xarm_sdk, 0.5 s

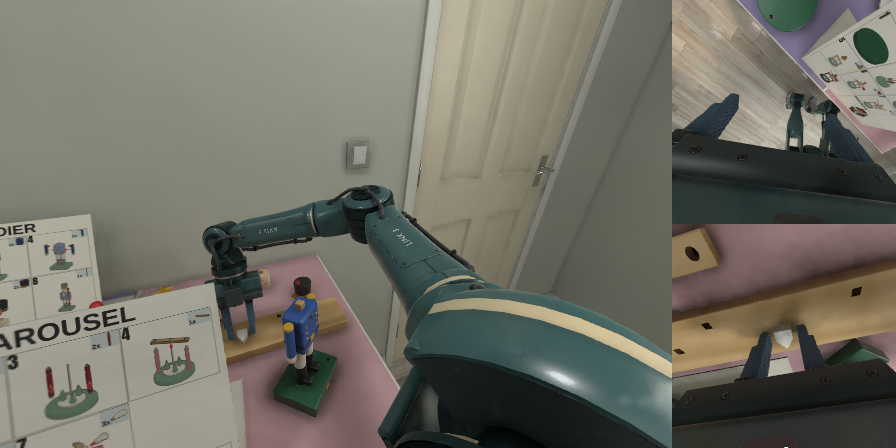R 497 -260 40, -23 13 -96, -50 -87 1, 34. L 429 307 357, 0 0 -100, 0 -100 0, 110. Base. Head -52 25. Camera 86 -72 482, 56 -71 -42, -78 -62 0
right.set_servo_cartesian([497.1, -259.6, 40.1, 179.6, 15.4, -30.0])
right.set_gripper_position(260)
left.set_servo_cartesian([429.1, 307.0, 356.7, -180.0, 0.0, 0.0])
left.set_gripper_position(850)
base.move(0.0, 0.0, 0.0)
head.move(-51.7, 24.9)

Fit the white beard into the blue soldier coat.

right.set_servo_cartesian([497.5, -259.0, 37.7, 179.7, 15.4, -30.0])
right.set_gripper_position(0)
left.set_servo_cartesian([428.8, 306.9, 357.0, -180.0, 0.0, 0.0])
